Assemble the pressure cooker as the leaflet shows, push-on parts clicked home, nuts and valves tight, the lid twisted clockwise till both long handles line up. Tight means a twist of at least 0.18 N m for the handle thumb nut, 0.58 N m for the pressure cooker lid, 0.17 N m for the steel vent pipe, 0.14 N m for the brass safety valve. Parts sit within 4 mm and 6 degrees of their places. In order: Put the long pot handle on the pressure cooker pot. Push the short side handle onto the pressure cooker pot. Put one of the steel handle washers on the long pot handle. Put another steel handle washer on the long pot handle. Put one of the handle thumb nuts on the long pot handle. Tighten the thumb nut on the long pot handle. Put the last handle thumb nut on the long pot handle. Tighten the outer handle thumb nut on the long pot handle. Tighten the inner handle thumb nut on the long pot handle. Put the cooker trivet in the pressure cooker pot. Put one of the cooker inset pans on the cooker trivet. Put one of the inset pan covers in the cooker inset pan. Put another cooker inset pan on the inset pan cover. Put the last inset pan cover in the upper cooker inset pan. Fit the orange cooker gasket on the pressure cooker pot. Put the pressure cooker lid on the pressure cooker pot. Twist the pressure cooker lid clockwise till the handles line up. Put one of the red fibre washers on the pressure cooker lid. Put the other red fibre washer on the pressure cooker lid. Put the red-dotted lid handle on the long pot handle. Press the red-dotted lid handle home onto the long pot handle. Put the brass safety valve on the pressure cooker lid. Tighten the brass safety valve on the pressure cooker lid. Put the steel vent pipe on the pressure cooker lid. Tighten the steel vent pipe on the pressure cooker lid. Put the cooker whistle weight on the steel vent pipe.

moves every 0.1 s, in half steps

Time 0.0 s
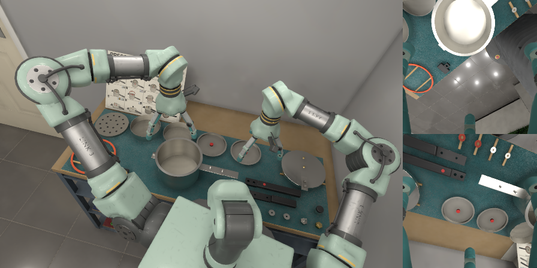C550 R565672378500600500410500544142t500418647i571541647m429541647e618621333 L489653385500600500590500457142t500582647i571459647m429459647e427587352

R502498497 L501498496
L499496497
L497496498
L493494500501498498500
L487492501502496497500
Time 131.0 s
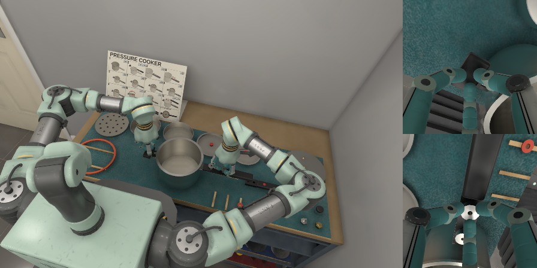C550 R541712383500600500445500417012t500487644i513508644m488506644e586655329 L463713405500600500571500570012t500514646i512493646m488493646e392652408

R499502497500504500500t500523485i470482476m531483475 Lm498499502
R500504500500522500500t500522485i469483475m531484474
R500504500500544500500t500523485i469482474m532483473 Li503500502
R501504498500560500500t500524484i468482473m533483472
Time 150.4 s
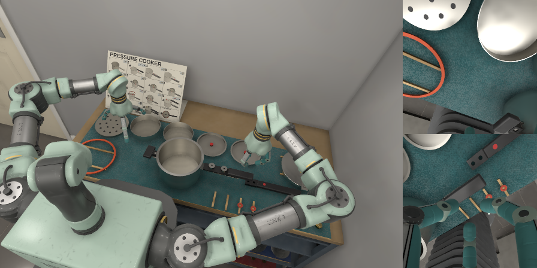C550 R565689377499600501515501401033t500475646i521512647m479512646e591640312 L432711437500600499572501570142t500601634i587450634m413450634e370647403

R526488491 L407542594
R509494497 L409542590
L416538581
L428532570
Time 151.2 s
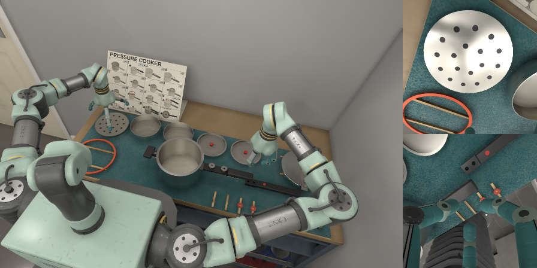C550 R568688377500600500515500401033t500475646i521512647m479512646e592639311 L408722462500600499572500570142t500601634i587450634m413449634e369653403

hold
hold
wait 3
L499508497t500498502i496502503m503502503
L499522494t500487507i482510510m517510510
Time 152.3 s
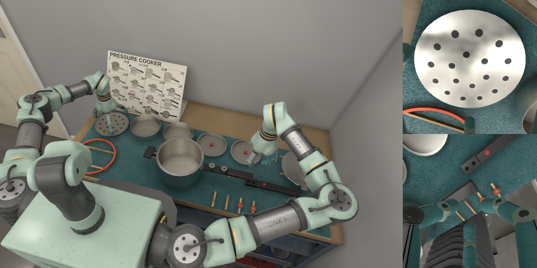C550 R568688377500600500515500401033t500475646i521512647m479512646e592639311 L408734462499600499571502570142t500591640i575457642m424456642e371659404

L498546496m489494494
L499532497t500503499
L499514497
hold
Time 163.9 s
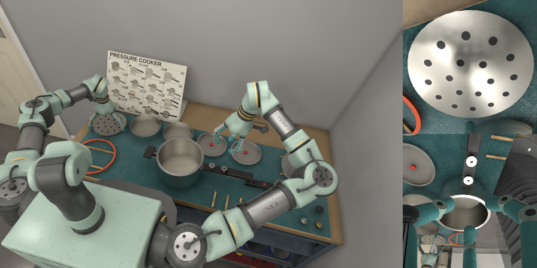C550 R539675386476597499442485420046t500469646i527516647m474515646e586639327 L405738463499600499502501600142t500596637i582453638m419453638e370664403

hold
hold
L499498497m499499500
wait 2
Lt500496504i496502504m505502504
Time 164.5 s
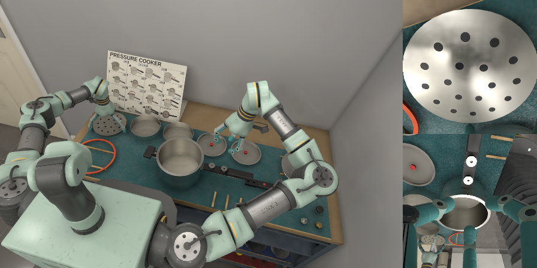C550 R539675386476597499442485420046t500469646i527516647m474515646e586639327 L405739463499600499502501600142t500597637i584452637m416451637e370666403

Lt500496503m505503504
Lt500495504i495503504m505503504
Lt500494504i493504505m505503504
Li493504504m505503503
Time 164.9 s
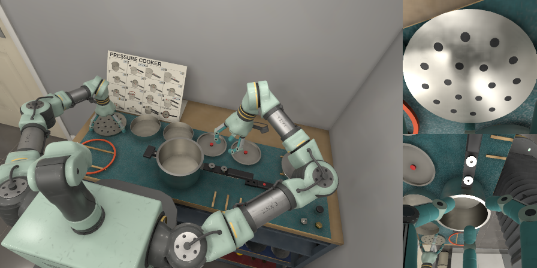C550 R539675386476597499442485420046t500469646i527516647m474515646e586639327 L405739463499600499502501600142t500591642i578455642m422455642e370666403

Lt500495503i494503504m505503504
Lt500496502i499501500m502501501
Lt500500499i499501500m501500500
Lt500497501i493504503m506503503
Lt500493503i487507506m512507505
Lt500490504i484509507m515509506
hold
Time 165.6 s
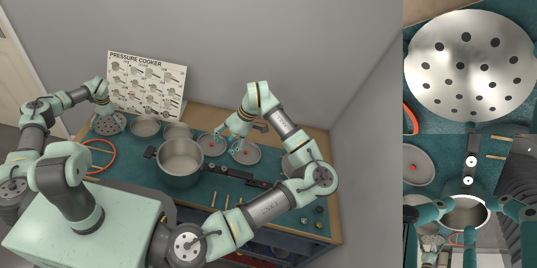C550 R539675386476597499442485420046t500469646i527516647m474515646e586639327 L405739462499600499502501600142t500588643i575457644m424457643e370666403

Lm514507506
Li485507506
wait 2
R486492503498510503500 L499488497
R468484507493522507500 L499476497
R443472517487542513500 L499456497
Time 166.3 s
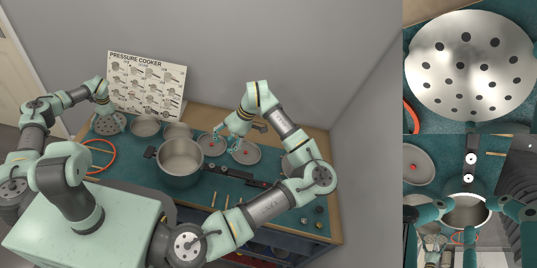C550 R537674387474597499438482423046t500469646i527516647m474515646e585639329 L405738462499600499502501600142t500587643i575457644m424457644e370665403

R422462522480556518500 L502440494
R405456525474570521500 L514420483501502498500
R397454527470574523500 L533410467498506499500
R400454526467572523500 L559414441498510499500
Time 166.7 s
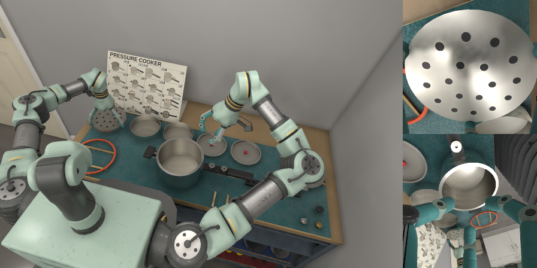C550 R521667391462593497417465456046t500469646i527516647m474515646e580640339 L407726460500600499503501600142t500587643i575457644m424457644e367658402

R410458526468564522500 L582426418500512500500
R432466519474550516500 L597438404500512500500
R453476512482534512500 L601442402500514500500
R475486505491518506500 L602444400500514500500
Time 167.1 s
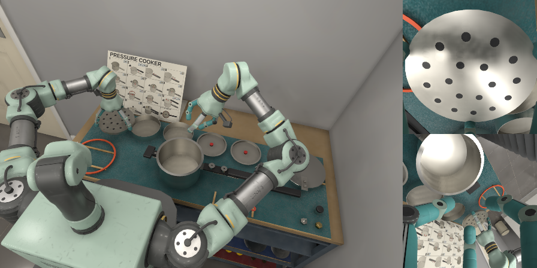C550 R507661396452587497413451491046t500469646i527516647m474515646e574641347 L422714445500600500511501599142t500587643i575457644m424457644e366651402

L602442400500514500500
L602442400500514500500t500489504i485508505m515509506
L601444402498514499500t500491504i490506503m510506504
L600448404498514499500t500504500i505498497m497498498
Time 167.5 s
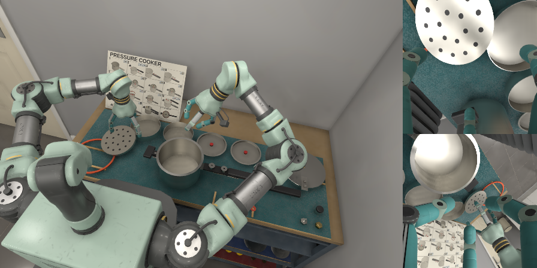C550 R506661396450587497413450495046t500469646i527516647m474515646e573642348 L441704428499600500520500598125t500575648i558466651m440466650e374646405

L569462431498510499500t500500498i506497496m495497496
L534480465
Lt500495499i501500498m499500498
Lt500493500i498502499m502502499
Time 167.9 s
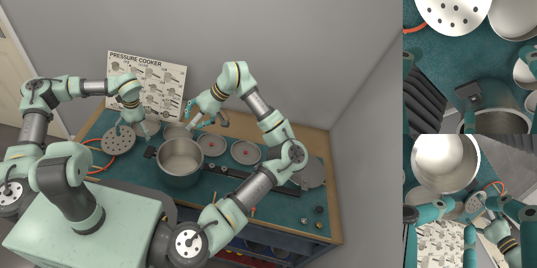C550 R506661396450587497413450495046t500469646i527516647m474515646e573642348 L450700419500600500524500597131t500575646i563464647m436463647e380644406

L497498498500500500500t500493500i496502500m504502500
Li496502500m504502500
Li496502500m504502500
Lt500499500i496502500m504502500
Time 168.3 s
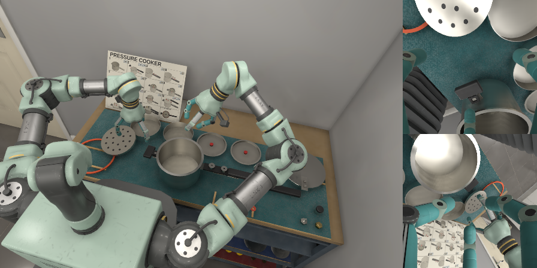C550 R506661396450587497413450495046t500469646i527516647m474515646e573642348 L449700419500600500524500597120t500568647i558466647m441466647e380644406

Lt500498500i496502500m504502500
Lt500497500i496502500m504502500
Lt500497500i496503500m504503500
Lt500497500i496503500m504503500
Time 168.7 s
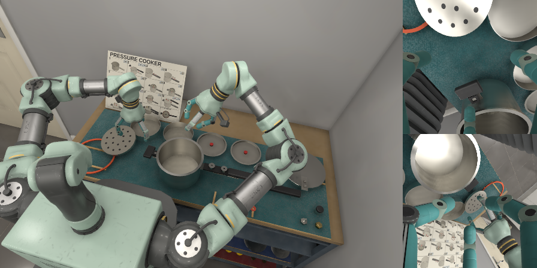C550 R506661396450587497413450495046t500469646i527516647m474515646e573642348 L449700419500600500524500597110t500564647i553469647m446469647e380644406

Lt500497500i496503500m504503500
Lt500496500i495502500m504502500
Lt500496500i495502500m504502500
Lt500496500i495502500m505502500
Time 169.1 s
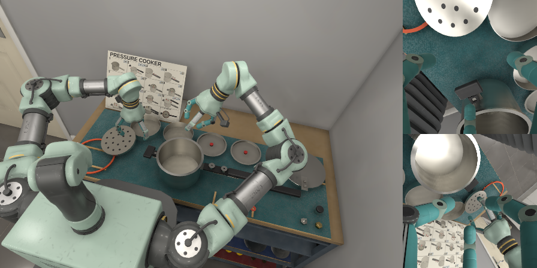C550 R506661396450587497413450495046t500469646i527516647m474515646e573642348 L449700419500600500524500597099t500560647i548472647m451472647e380644406

Lt500496500i496503500m504502500
Lt500496500i496503500m504503500
Lt500496500i496503500m504503500
Lt500496500i496502500m504503500
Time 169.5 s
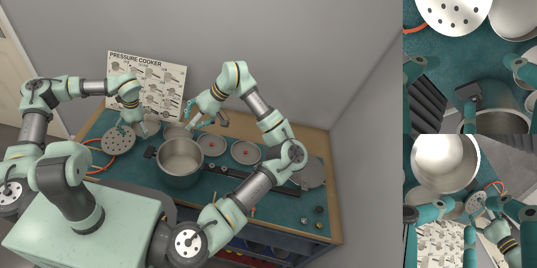C550 R506661396450587497413450495046t500469646i527516647m474515646e573642348 L449700419500600500524500597088t500555646i543475647m455475647e380644406

Lt500496500i496502500m505502500
Lt500496500i496502500m505502500
Lt500495500i496502500m504502500
Lt500495500i496502500m504503500
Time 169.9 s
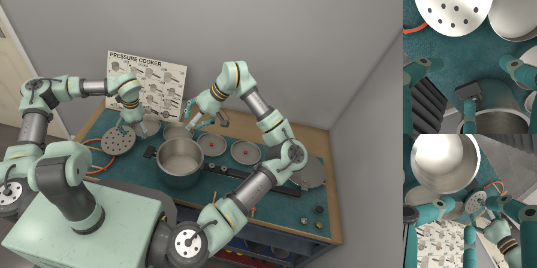C550 R506661396450587497413450495046t500469646i527516647m474515646e573642348 L449700419500600500524500597078t500550646i539477647m460477647e380644406

Lt500495500i496503500m504503500
Lt500495500i496503500m504503500
Lt500495500i496503500m504502500
Lt500495500i496502500m504502500
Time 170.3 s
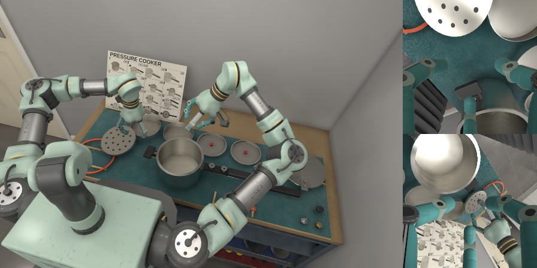C550 R506661396450587497413450495046t500469646i527516647m474515646e573642348 L449700419500600500524500597067t500544646i535480647m465480647e380644406

Lt500495500i495502500m505502500
Lt500495500i495502500m504502500
Lt500495500i496502500m504503500
Lt500495500i496503500m504503500
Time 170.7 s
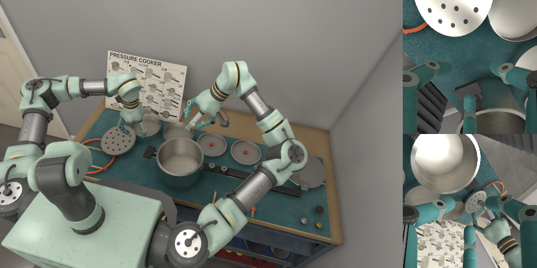C550 R506661396450587497413450495046t500469646i527516647m474515646e573642348 L449700419500600500524500597055t500537647i529483647m470483647e380644406

Lt500495500i496503500m504503500
Lt500495500i496503500m505502500
Lt500495500i496502500m505502500
Lt500495500i496502500m505502500
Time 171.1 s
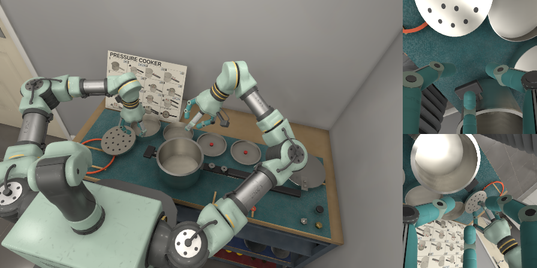C550 R506661396450587497413450495046t500469646i527516647m474515646e573642348 L449700419500600500524500597043t500531646i525486647m475485647e380644406

Lt500495500i496502500m504503500
Lt500495500i496502500m504503500
Lt500495500i496502500m504503500
Lt500495500i496502500m505502500
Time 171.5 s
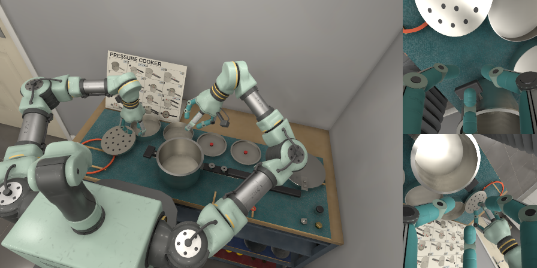C550 R506661396450587497413450495046t500469646i527516647m474515646e573642348 L449700419500600500524500597032t500525646i520488647m480489647e380644406

Lt500495500i496503500m505502500
Lt500495500i496503500m505502500
Lt500495500i496503500m504503500
Lt500495500i495502500m504503500
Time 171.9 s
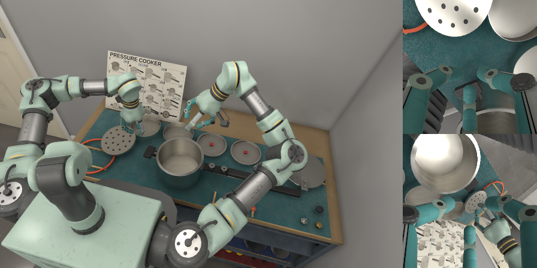C550 R506661396450587497413450495046t500469646i527516647m474515646e573642348 L449700419500600500524500597020t500519646i516491647m485491647e380644406

Lt500495500i495502500m505503500
Lt500495500i495502500m505503500
Lt500495500i495503500m505503500
Lt500495500i495503500m505503500
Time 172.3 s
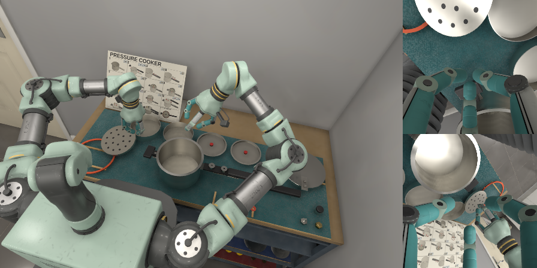C550 R506661396450587497413450495046t500469646i527516647m474515646e573642348 L449700419500600500524500597008t500512647i510494647m490494647e380644406

Lt500495500i495503500m505503500
Lt500495500i495503499m505503499
Lt500499500i499501499m500500499
Lt500507500i509495500m492495499
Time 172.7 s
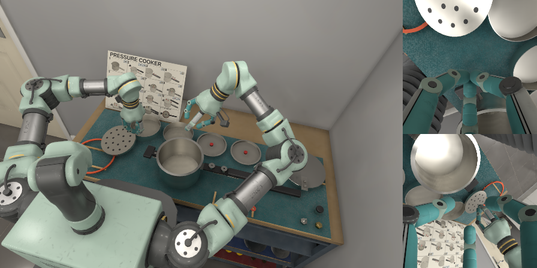C550 R506661396450587497413450495046t500469646i527516647m474515646e573642348 L449700419500600500524500597002t500509647i508496647m493496647e380644406

Lt500517500i516491500m479488502
Lt500523501i518489500m479488500
Lt500529500i519489500m478487500
Lt500529500i521488501m478487499
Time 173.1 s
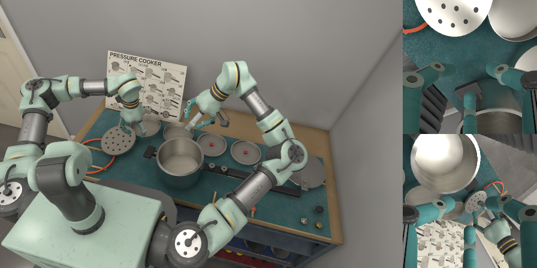C550 R506661396450587497413450495046t500469646i527516647m474515646e573642348 L449700419500600500524500597054t500538648i528484647m470482647e380644406

Lt500524500i527485500m476486500
Lt500529499i529483499m473485499
Lt500528499i529483499m475486499
Lt500528496i527484496m474485496
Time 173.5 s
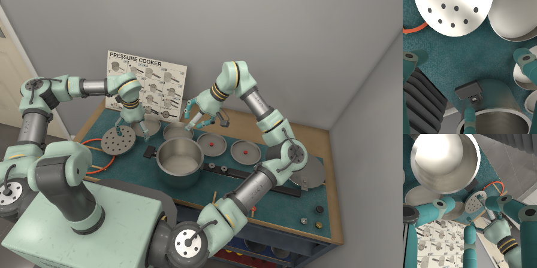C550 R506661396450587497413450495046t500469646i527516647m474515646e573642348 L449700419500600500524500597128t500574647i562464647m439465647e380644406

Lt500525492i525486491m475486491
Lt500525487i524486486m475486486
Lt500522485i523487484m478487484
L498498499t500499501i495503504m506503504
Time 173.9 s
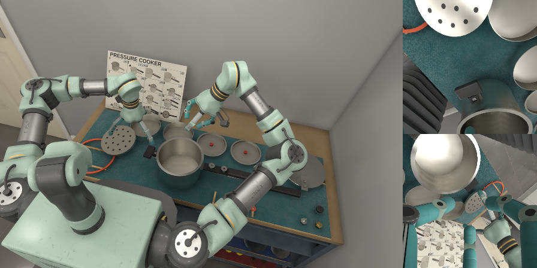C550 R506661396450587497413450495046t500469646i527516647m474515646e573642348 L449700419500600500524500597142t500603633i591448633m410448633e380644406

L486502503502492497500t500493504i494504504m506503504
L471508507503482495500t500496502i496502501m503502501
L448516515506468492500i503498496
L433522520505460489500
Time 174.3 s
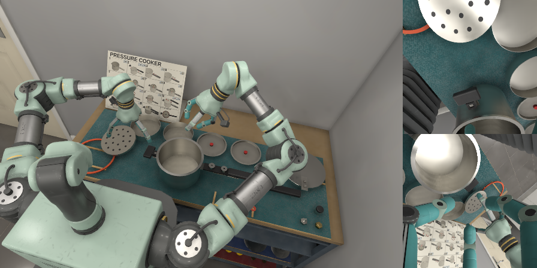C550 R506661396450587497413450495046t500469646i527516647m474515646e573642348 L444702421503600502512498599142t500598636i584451636m415451636e375646405

L420526525506452487500
L417526526506450485500
L417526526506448485500
L419528527504448483500
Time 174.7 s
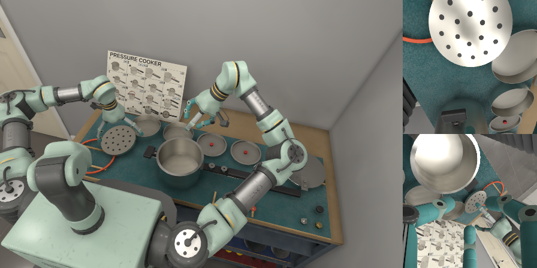C550 R506661396450587497413450495046t500469646i527516647m474515646e573642348 L430707426511599507480495598142t500599635i585451636m414451635e359653399

L427538522503454485500
L438544520502462487500
L459546511501476491500
L481536504
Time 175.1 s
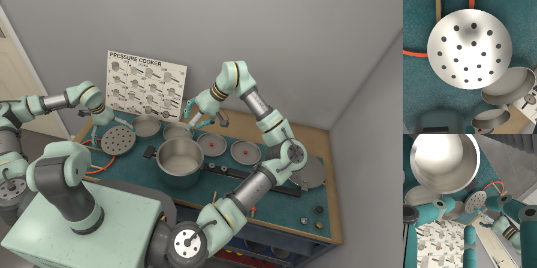C550 R506661396450587497413450495046t500469646i527516647m474515646e573642348 L419715430516598511459496591142t500599635i585451636m414451635e348660392

L496522499501496498500
hold
hold
hold
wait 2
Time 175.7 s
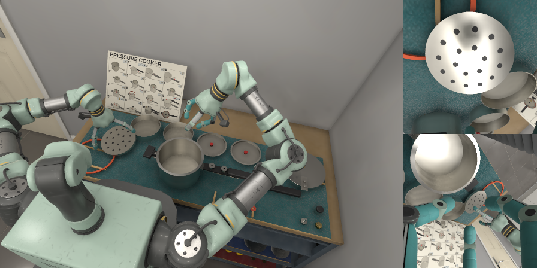C550 R506661396450587497413450495046t500469646i527516647m474515646e573642348 L419717430516598512458496591142t500599635i585451636m414451635e347662391

L503514499t500499501i497502502m502501502
L506532502t500491505i488507507m512506507
L512556503499500502500t500497502i496502503m504502503
L514566507t500490505i487508507m514508507
